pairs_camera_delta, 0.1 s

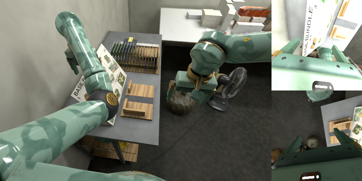R 184 36 469, 0 63 77, -99 -11 9, 110. L -216 -82 581, 0 63 77, 99 11 -9, 110. Base. Head 8 51. Camera 698, 0 -63 -77

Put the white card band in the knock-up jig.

R: position x=+0 y=+0 z=+0 | L: position x=+0 y=+0 z=+0 | base forward=+0 left=-42 turn_left=+0.0
